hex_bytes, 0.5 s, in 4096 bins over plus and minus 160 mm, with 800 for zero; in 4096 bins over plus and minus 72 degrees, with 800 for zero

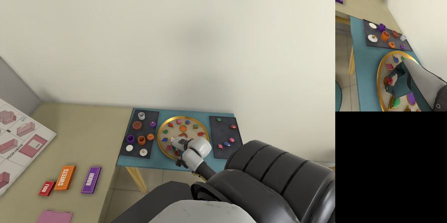R 51 747 338, -1 100 0, -65 0 76, 11, tips 15 29 124, 15 65 125, 6 45 62, -10 43 56, -22 42 51. Base. Head -36 50. Camera 1547, 0 77 64, 100 0 0

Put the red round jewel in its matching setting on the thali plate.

7FF803787800800800C497EC70782E7E58F482E8007F385A8067E18227FB7FF824800800800800800
